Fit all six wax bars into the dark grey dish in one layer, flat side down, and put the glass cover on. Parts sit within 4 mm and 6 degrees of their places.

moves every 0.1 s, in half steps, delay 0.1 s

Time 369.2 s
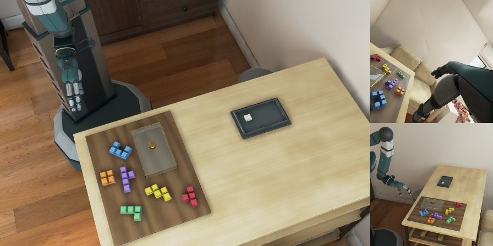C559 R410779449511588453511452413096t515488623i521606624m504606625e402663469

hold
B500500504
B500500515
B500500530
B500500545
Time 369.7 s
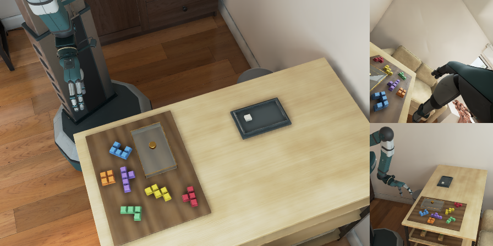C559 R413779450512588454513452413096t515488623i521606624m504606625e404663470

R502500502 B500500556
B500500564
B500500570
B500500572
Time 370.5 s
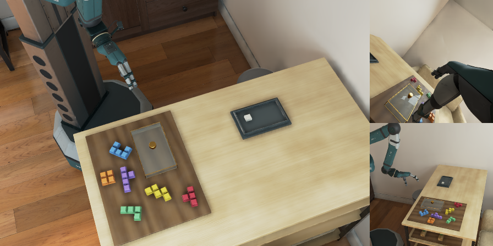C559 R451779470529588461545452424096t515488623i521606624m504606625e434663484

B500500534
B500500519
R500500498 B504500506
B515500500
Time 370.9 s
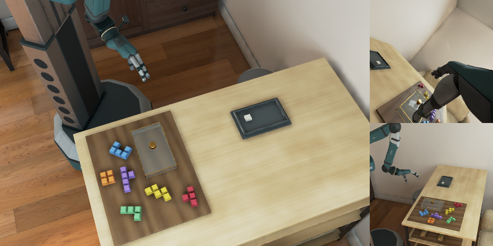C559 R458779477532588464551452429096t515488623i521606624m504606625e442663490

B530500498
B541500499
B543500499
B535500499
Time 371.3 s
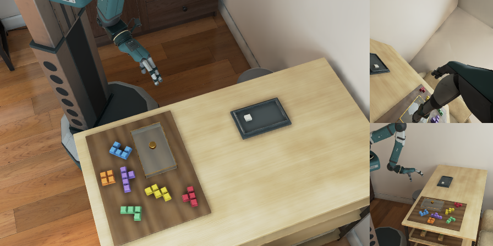C559 R471779472532588464551452429096t515488623i521606624m504606625e452663487

B519500500
hold
hold
hold
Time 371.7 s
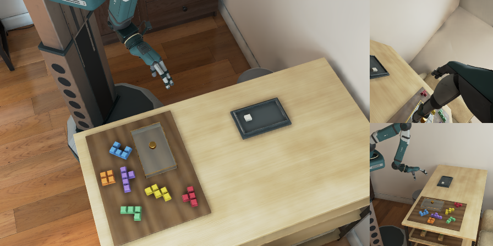C559 R477779469532588464551452429096t515488623i521606624m504606625e461663483

hold
hold
hold
hold
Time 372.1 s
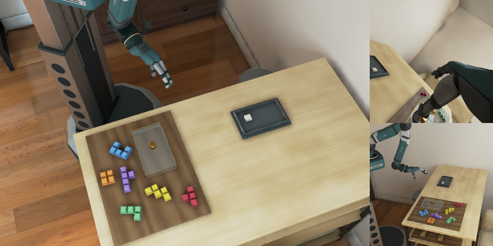C559 R477779469532588464551452429096t515488623i521606624m504606625e461663483

Rm500497500
Ri498500500m500480498
Ri496500500m500453483
Ri495500500m502443459
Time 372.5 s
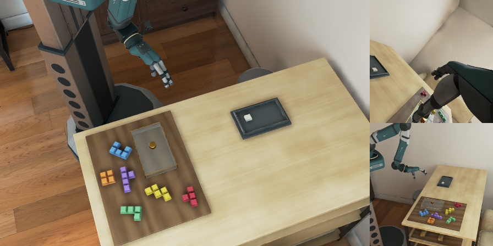C559 R477779469532588464551452429096t515488623i520606624m504594625e461663483

Ri496500500m502459454
Rm502483466
hold
Rm500499495
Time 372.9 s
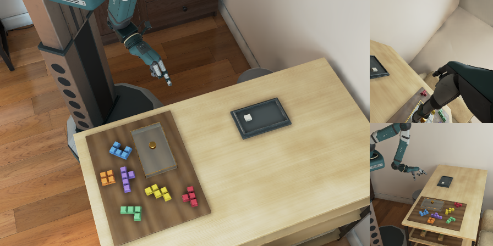C559 R477779469532588464551452429072t515488623i516605624m506544577e461663483

Rt500502501i500496501
R500502490500502502500t500511501i500483501
R497506474502504504500t500511501
R491510452504508508500t500513501i500487500
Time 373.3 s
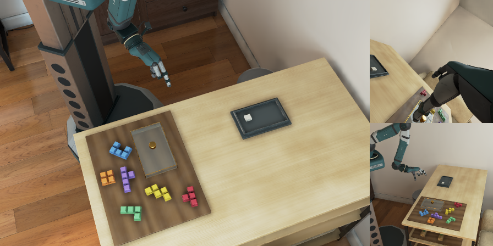C559 R477780468531588464551453428062t515492624i516594626m506543575e460663483

R484512430506510512500i499488500
R476510411508514516500t500505499i500493500
R466504395510516518500t500503498i500494500
R455496389510516520500t500507499i500497500
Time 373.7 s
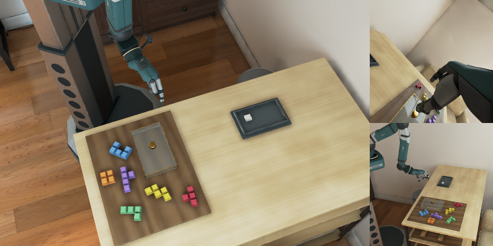C559 R473782452519592467548462421044t515504625i515581625m506543575e453658481

R446488391512516518500t500510500
R436478395514516518500t500506500i500492499m500500499
R430470400514516516500t500501500i500499500
R424464408512514516500t500503500i500497500
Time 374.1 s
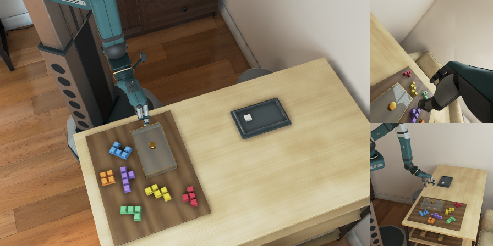C559 R461779429503597475543476413033t515512624i515576625m506543574e439650480

R418458416514514514500i500504501
R414450426514514512500m500500501
R408444434514512512500
R413446446514512510500
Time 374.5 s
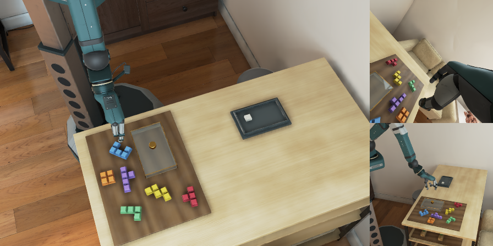C559 R443770412492599485535489407032t515514624i515579626m506543574e428643483

R421450458512510508500
R437458469508506508500
R454468481506504504500
R472482491504504502500
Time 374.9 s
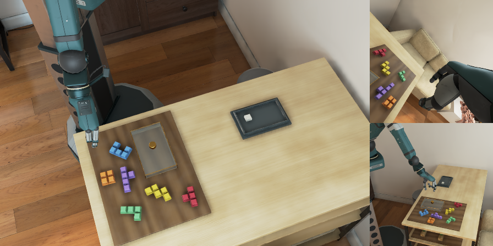C559 R428760404485599494529499404032t515514624i515579626m506543575e419638486

R488494496
hold
R498500500
hold
R500502500
R500510500e500510500
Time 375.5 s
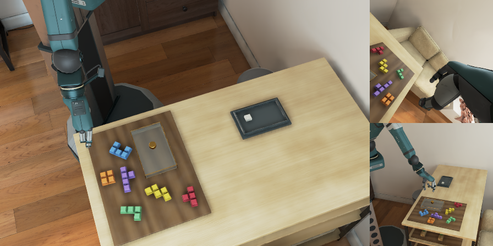C559 R426758403485599495528500404032t515514624i515579626m506543575e418637487

R500522500e500522500
R500530500e500532502
R500538500e500538502
R500546500e500544498
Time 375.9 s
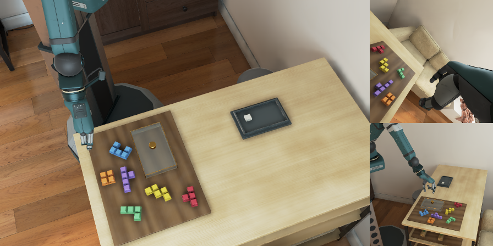C559 R426763403485599495528500404032t515514624i515579626m506543575e418641487

R500552500e500548494
R500550500e500546496
R500544500e500544498
R500540500e500542500
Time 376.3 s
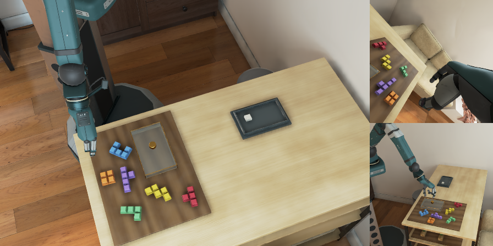C559 R426774403485599496528500404032t515514624i515579626m506543575e418651486

R500542500e500542500
R500542500e500542500
R500540500e500540502
R500540500e500540500
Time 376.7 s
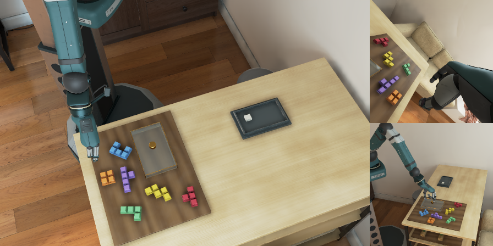C559 R426783403485599495528500404032t515514624i515579626m506543575e418661486

R500540502e500540500
R500542500e500542500
R500542500e500542500
R500540500e500540500
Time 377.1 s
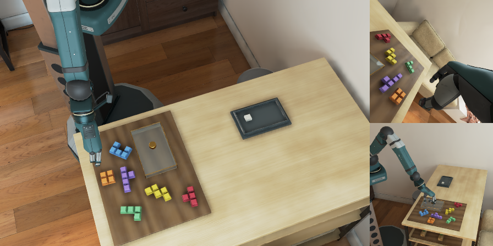C559 R426792403485599495528500404032t515514624i515579626m506543575e418670486

R500540500e500540500
R500540500e500540500
R500536500e500538502
R500538500e500540500
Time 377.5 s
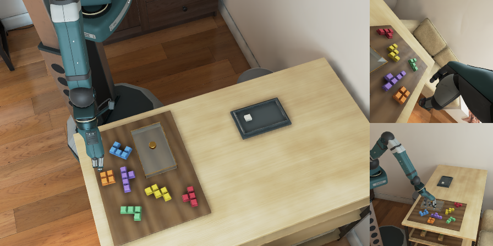C559 R426801403485599495528500404032t515514624i515579626m506543575e418679486

R500540500e500540500
R500540500e500540500
R500540500e500540500
R500540502e500540500
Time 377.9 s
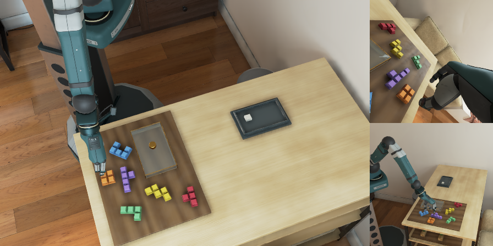C559 R426809403485599495528500404032t515514624i515579626m506543575e418687486

R500536500e500538502
R500528500e500534506
R500520500e500526506
Re500512504
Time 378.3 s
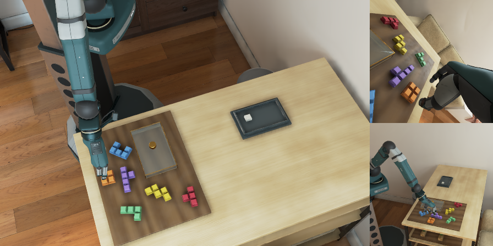C559 R426817403485599495528500404032t515514624i515579626m506543575e418695486

R500502500
hold
hold
hold
R500514500
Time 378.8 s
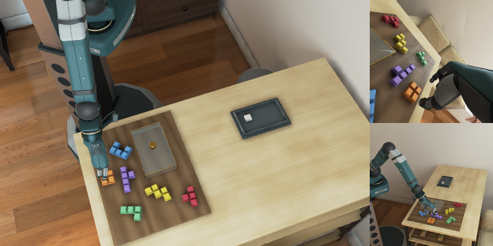C559 R426818403485599495528500404032t515514624i515579626m506543575e418697487

R498530500
R498544498
R498550498500498502500
R500540500
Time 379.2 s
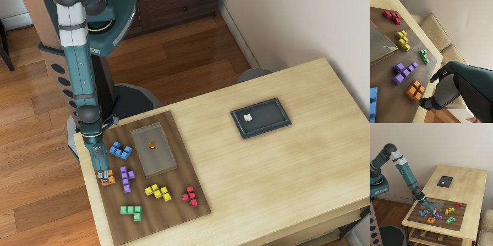C559 R426824403485599496528500404032t515515624i515579626m506543575e418700484

R500526500
R500520502
R500520502
R500516500
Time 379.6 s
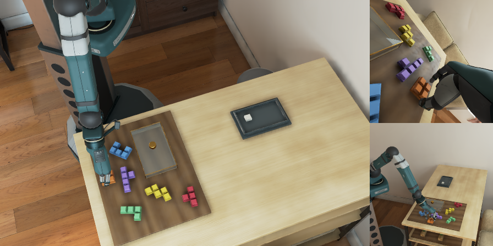C559 R425831403484599496529500404032t515514624i515579626m506543575e418704480

R500510500
R500506500
hold
hold
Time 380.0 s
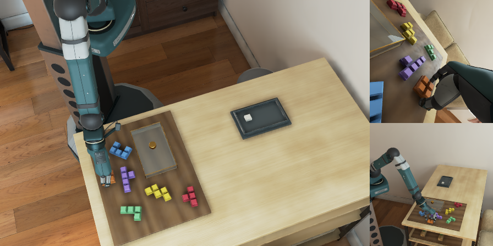C559 R425833403484599496529500404032t515514624i515579626m506543575e418706478

Rt500505500i500495500
hold
Ri500494500
Rt500504500i500494500
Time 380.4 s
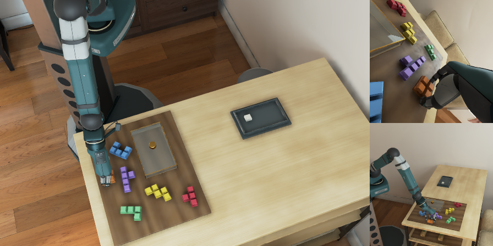C559 R425833403484599495529500404026t515518625i515575626m506543575e418706478

Rt500502499i500496499m500500499
Rt500503499i500496499m500500497
Rt500505499i500494499
Rt500506500m500500497
Rm500500497
Rt500505500
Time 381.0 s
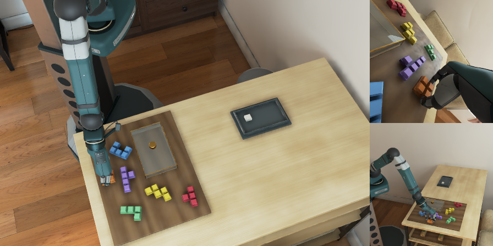C559 R425833403484599495529500404024t515519624i515573625m506543571e418706478

hold
R500500500500502498500
R498500500502512492500
R496500500504522484500
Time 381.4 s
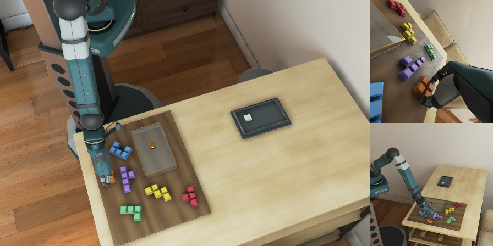C559 R426833403485599496527500404024t515519625i515573625m506543569e418706478

R494500502503534476500
R494500504503542470500
R494502504501548466500
R492502504497550464500
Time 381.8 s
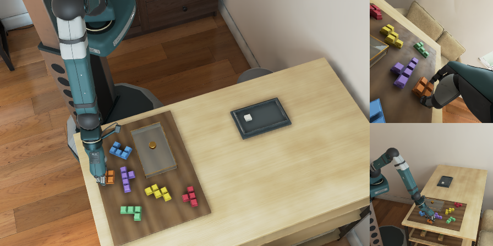C559 R425833403504600500500500400024t515519625i515573626m506543569e417706478

R492502506493550464500
R494504508491548462500
R494504510485548460500
R496504510481544460500
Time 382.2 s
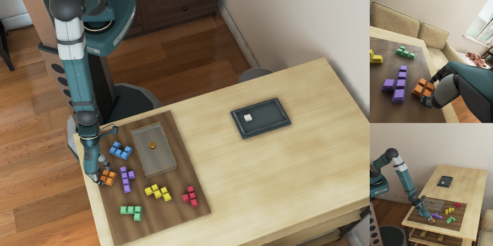C559 R425833404533593485459499409024t515519625i515573626m506543569e415706478

R496506510481538464500
R496506508481530468500
R498506506483522476500
R500502504486514482500
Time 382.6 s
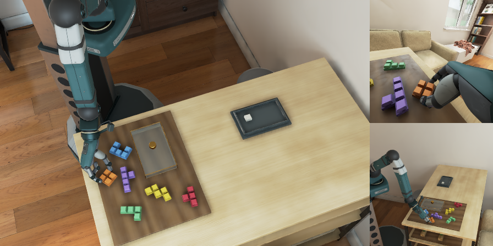C559 R425833405547581465440500420024t515519625i515573626m506543569e415708476

R500488504492508490500
R502468502
R512444506500496500500
R532430511500492502500
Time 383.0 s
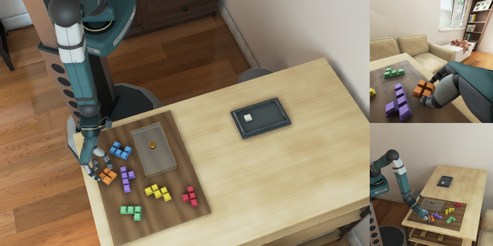C559 R425829406550576459436500423024t515519625i515573626m506543569e415708477

R567440522500484502500
R599462534502476504500
R617482541502472504500
R621494543502472502500
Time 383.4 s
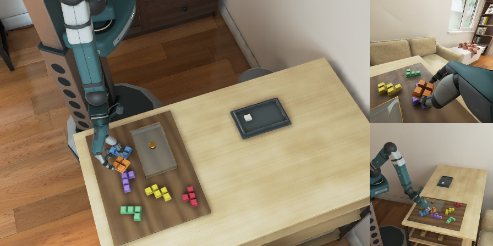C559 R441818412553578466447499415024t515519625i515573626m506543569e420698486

R625500543502470502500
R625500543502470504500
R627500545502468504500
R627500545502468502500
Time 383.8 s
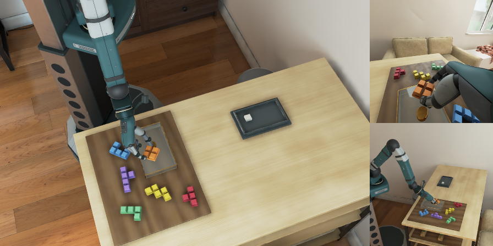C559 R467817421557580480467500406024t515519625i515573626m506543569e431696490

R627500545502470502500
R627500545500470502500
R627500545500470504500
R627500545500470504500
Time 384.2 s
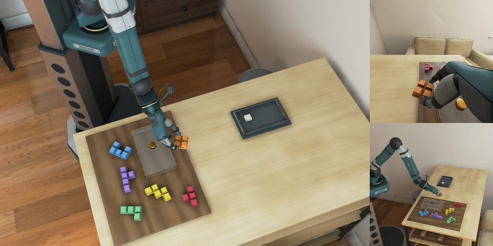C559 R493818431558581493489500401024t515519625i515573626m506543569e442697494

R627498547500472502500
R627500547500472502500
R627500547500474504500
R627500547500474504500
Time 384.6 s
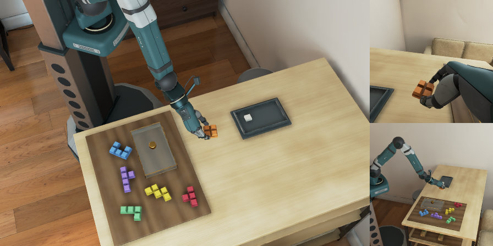C559 R519817441556583505510500400024t515519625i515573626m506543569e453699499

R627500547500474502500
R623502547500476502500
R605518540498480502500
R581536530498486502500
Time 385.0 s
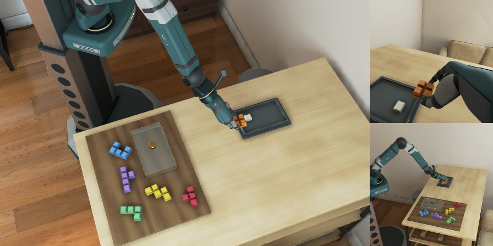C559 R547819451551585515529500404024t515519625i515573626m506543569e466707503

R548544519500492500500
R520542510
R504526504
hold
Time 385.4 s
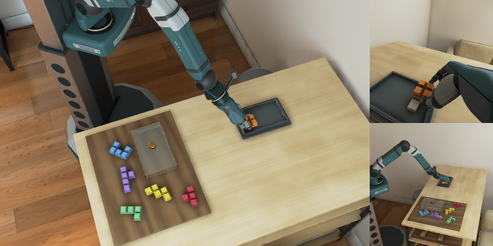C559 R553827454550585517533500405024t515519625i515573626m506543569e471713502

hold
hold
R502504496502504496500
R502506496502506492500
R500508496
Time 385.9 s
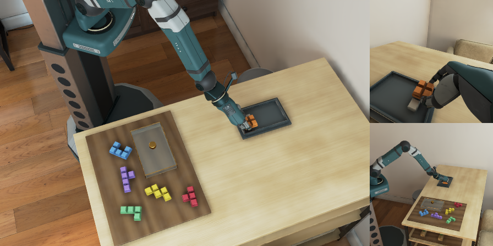C559 R553827454551584517531500405024t515519625i515573626m506543569e472714502

R500508498500502498500
R500508500
R500508500
R500510500
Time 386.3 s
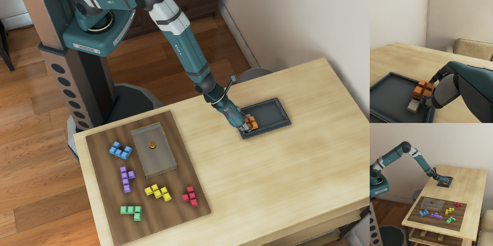C559 R554829453554582517530500404024t515519625i515573626m506543569e473716501

R500510500
R500508500
R500506500
R500506500500498502500
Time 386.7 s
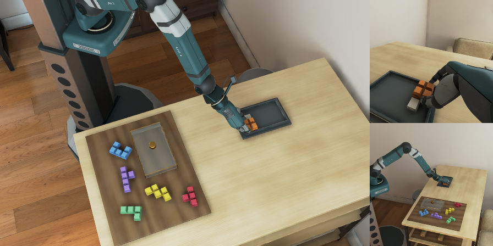C559 R554831453554583517530500404024t515519625i515573626m506543569e473717501

R500504498500498504500
hold
hold
R498502500
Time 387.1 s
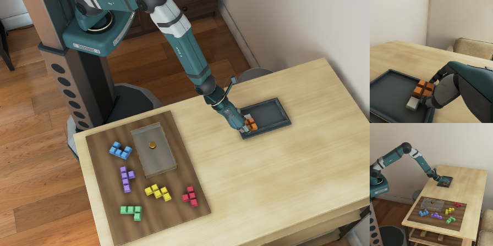C559 R554832453552583517530500405024t515519625i515572625m506543569e473718500

Rt501504500i500498500m500500499
Rt500501500i500499500
Rt500499500i500501500m500500501
Rt500497500i500503500m500500501
Rt500496500i500504500
hold
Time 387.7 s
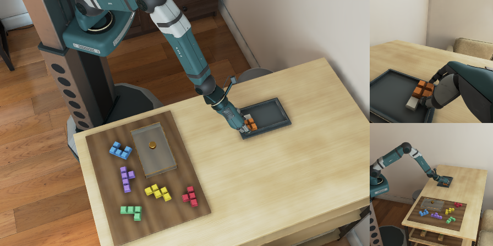C559 R553832453552583517530500405026t515517625i516573625m506543570e473718500

R500502500t500499500i499504500
Rm500500502
Rt500501500i500501500m500500503
Rm500500504
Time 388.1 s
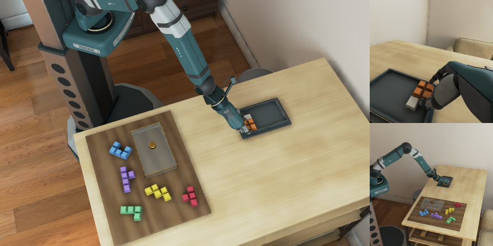C559 R553832453552583517530500405030t515515625i515577625m506543570e473718500

hold
hold
R500484500
R496468494t500506500i500494500
R479464476498502504500i500490500
